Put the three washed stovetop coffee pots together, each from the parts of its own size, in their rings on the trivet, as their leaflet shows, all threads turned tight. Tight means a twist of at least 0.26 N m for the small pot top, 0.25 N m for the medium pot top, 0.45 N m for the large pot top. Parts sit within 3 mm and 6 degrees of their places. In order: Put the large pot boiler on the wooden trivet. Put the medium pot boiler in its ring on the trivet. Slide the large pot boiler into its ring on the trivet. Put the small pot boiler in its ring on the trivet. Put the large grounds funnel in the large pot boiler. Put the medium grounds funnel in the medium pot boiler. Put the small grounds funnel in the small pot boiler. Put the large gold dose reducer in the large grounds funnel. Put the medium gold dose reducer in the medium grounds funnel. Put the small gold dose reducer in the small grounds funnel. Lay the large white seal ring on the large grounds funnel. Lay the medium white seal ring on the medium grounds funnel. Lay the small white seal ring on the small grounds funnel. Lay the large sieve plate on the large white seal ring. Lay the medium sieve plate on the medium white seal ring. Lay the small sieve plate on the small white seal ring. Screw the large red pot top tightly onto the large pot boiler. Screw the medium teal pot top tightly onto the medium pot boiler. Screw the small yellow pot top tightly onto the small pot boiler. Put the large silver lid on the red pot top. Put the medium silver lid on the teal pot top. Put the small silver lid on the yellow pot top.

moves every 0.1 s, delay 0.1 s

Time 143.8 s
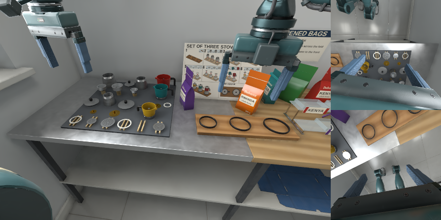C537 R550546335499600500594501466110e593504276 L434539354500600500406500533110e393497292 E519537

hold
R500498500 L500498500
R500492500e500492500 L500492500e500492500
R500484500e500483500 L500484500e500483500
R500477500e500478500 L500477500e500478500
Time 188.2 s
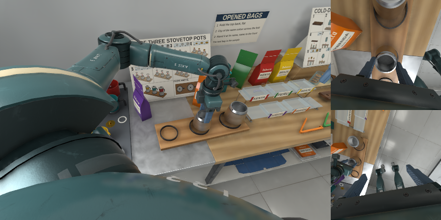C547 R589544305500600501570501429110e602501233 L537616353500600500508500400056e464549357 E545547

L500505500
L500500500
hold
hold
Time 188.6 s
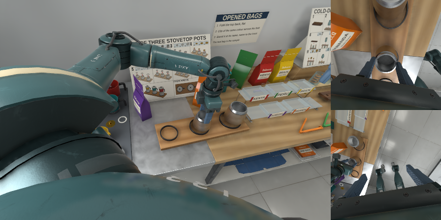C547 R589544305500600501570501429110e602501233 L538616353500600501508501400056e464549357 E545547

hold
hold
hold
L500500500500500500510
hold
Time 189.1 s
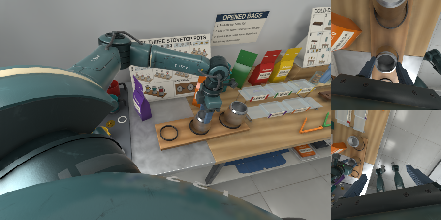C547 R589544305500600501570501429110e602501233 L538616353500600500508500400057e464549357 E545547

hold
hold
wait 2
L498500500499500500460
L497500499499500500460
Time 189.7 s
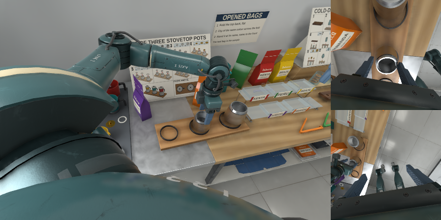C547 R589544305500600501570501429110e602501233 L538616353500600500508500400066e464549357 E545547

L498500500500500500460
L499500500501500500460
L499500500500500500490
L500501500500500500490
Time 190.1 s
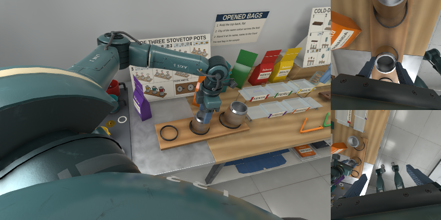C547 R589544305500600501570501429110e602501233 L537616353500600500508500400057e463549357 E545547

L500500501500500500490
hold
hold
hold
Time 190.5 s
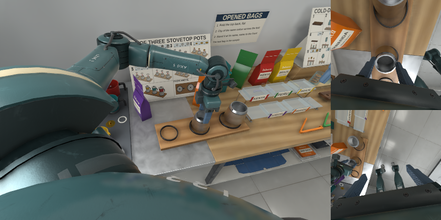C547 R589544305500600501570501429110e602501233 L537616353500600500508500400057e463549357 E545547

L500498500
L500496499
L498496497
L496497495
L495497495
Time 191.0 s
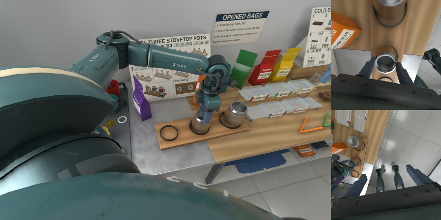C547 R589544305500600501570501429110e602501233 L536615352500600500508500400057e462548357 E545547

L496497496
L498498497
hold
hold
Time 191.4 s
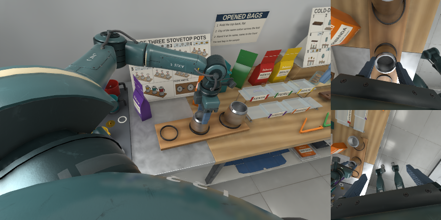C547 R589544305500600501570501429110e602501233 L535614351500600500508500400057e461548357 E545547

hold
L501501500
L501503500
L501505500
L501505500
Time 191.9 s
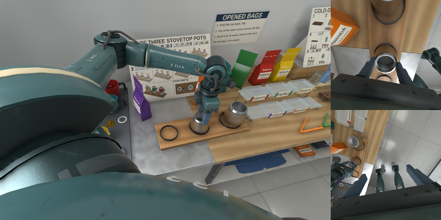C547 R589544305500600501570501429110e602501233 L535615351500600500508500400057e461548357 E545547

L501505500
L500505499
L500505499
L500505500
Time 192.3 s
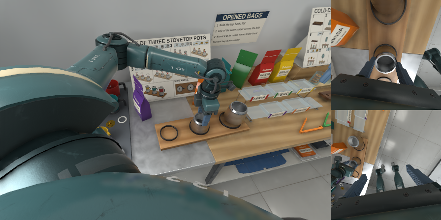C547 R589544305500600501570501429110e602501233 L535618350500600500508500400057e462550357 E545547

L500505500
L500500500
hold
hold
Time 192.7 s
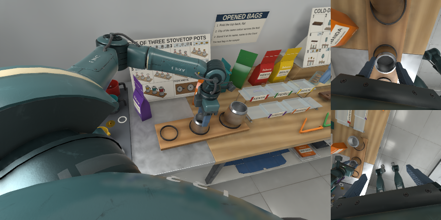C547 R589544305500600501570501429110e602501233 L535618350500600500508500400057e462550357 E545547

hold
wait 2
L499500500500500500510
hold
hold
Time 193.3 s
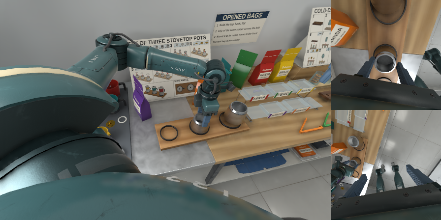C547 R589544305500600501570501429110e602501233 L535618350500600500508500400066e461550357 E545547

hold
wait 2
L501490500
L504480501
L516474505
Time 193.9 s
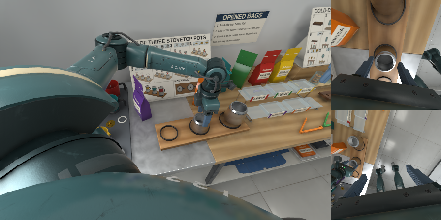C547 R589544305500600501570501429110e602501233 L536614351500600500508500400067e462548357 E545547

L530474509
L542479513
L548485514500500500514
L551491515
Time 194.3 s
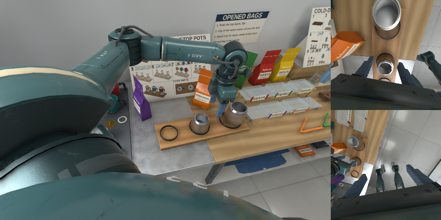C547 R589544305500600501570501429110e602501233 L552605356500600499508499400073e477545356 E545547

L551496515
L546501514501500500500
L538505512
L526508509
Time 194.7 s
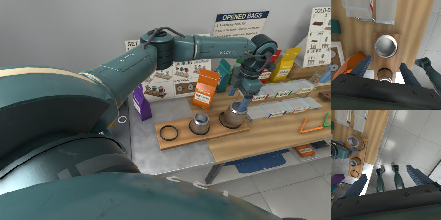C547 R589544305500600501570501429110e602501233 L570604361499600499508499400081e493545350 E545547

L515510505
L507507503
hold
hold
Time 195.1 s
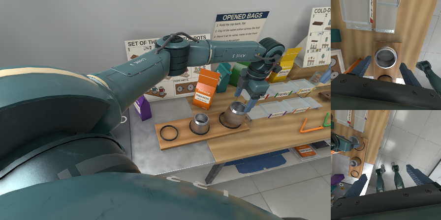C547 R589544305500600501570501429110e602501233 L576607363500600500508500400081e503546345 E545547

hold
L499509500
L499518500
L500519501
L500513500
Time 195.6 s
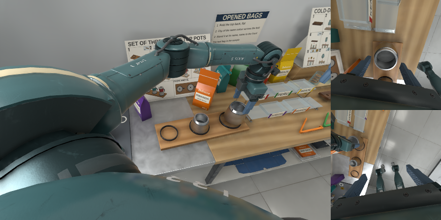C547 R589544305500600501570501429110e602501233 L575611363500600500508500400081e503548345 E545547

L500507500
L500502500
hold
L500500499500500500460
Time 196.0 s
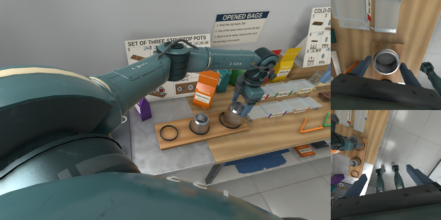C547 R589544305500600501570501429110e602501233 L575615363500600500508500400081e503550345 E545547

L500500499500500500460
L500500500500500500460
L500500500500500500460
L500500500500500500490
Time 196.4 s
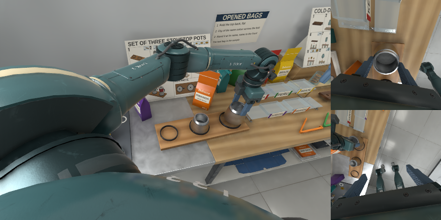C547 R589544305500600501570501429110e602501233 L575615363500600500508500400067e503550345 E545547

L500500500500500500490
L500500500500500500490
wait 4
L500497500
L500495500
L497495499
L494497496
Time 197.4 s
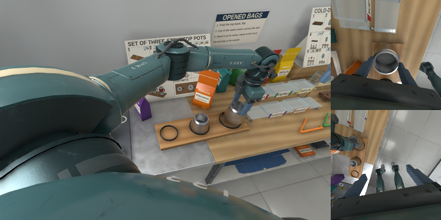C547 R589544305500600501570501429110e602501233 L575613362500600500508500400067e503549345 E545547

L492498496
L491497496
L492497496
L494498496
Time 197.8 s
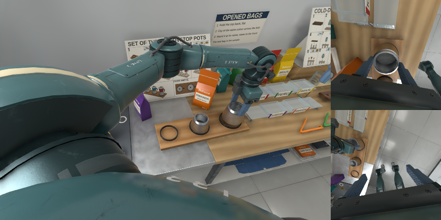C547 R589544305500600501570501429110e602501233 L572613361500600500508500400067e499549347 E545547

hold
hold
L500500500
hold
hold
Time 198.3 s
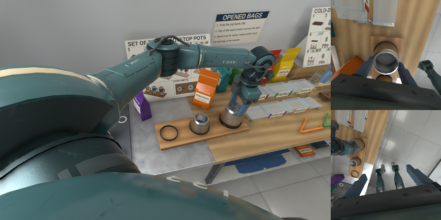C547 R589544305500600501570501429110e602501233 L571612360500600500508500400067e497549348 E545547

L500501500
L501504500
L501505500
L501505500
L500505500
